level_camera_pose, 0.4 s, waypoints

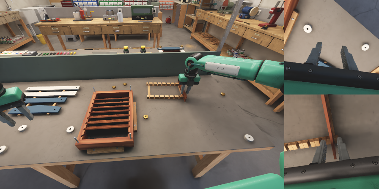R 270 489 566, 0 100 1, 100 0 -1, 25. L -445 360 259, 1 100 0, -87 1 -49, 45. Base. Head -10 42. Camera 543, 0 67 74, 100 0 0
R568622391500600501600500499025 L389590315501600500413501451045 B500500500 E500500

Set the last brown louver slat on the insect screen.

R568622391501600501600499499000
